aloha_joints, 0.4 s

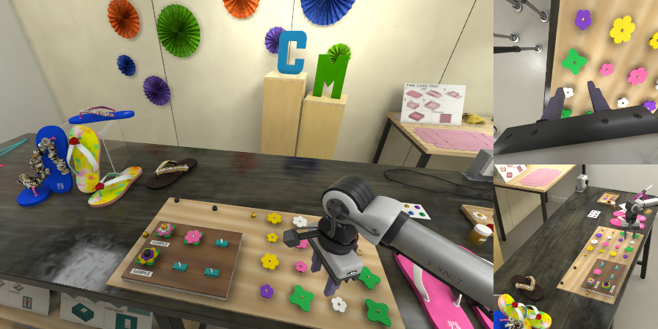R joints 73 96 -75 134 -75 96 -62, 571 -31 91, 0 0 -100, 82 57 0, 44. Torso joints 641. Base. Camera 254 30 554, 80 29 -53, 34 -94 0
[1.280, 1.676, -1.317, 2.339, -1.313, 1.676, -1.091, 0.40, 0.641, 0.000, 0.000, 0.000]

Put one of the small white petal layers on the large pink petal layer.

[1.427, 1.616, -1.394, 2.352, -1.409, 1.663, -1.248, 0.40, 0.641, 0.000, 0.000, 0.000]
